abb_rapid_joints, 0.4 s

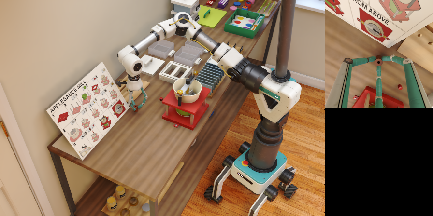R joints 1 115 0 86 -65 76 -23, 528 -542 821, 0 -1 -100, -94 -33 1, 18, tips 0 -16 199, 14 8 199, -12 8 199. Torso joints 156. Base. Camera 1375 553 2119, -50 -53 -69, -73 69 0
MoveAbsJ [0.6,115.2,-0.2,86.3,-64.6,76.2,-22.9], vmax, fine, tool0;
g_MoveTo 18.3;
Set_thumb [0.0,-16.3,198.9];
Set_index [13.8,8.1,198.7];
Set_middle [-12.1,7.6,199.2];
Set_torso [155.5];
Set_base [0.0,0.0,0.0];

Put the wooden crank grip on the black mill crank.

MoveAbsJ [15.1,118.5,-2.9,92.1,-62.3,85.9,-18.9], vmax, fine, tool0;
g_MoveTo 3.4;
Set_thumb [0.0,-9.2,196.6];
Set_index [4.8,2.0,195.7];
Set_middle [-3.7,1.6,196.2];
Set_base [-0.1,-0.1,0.0];
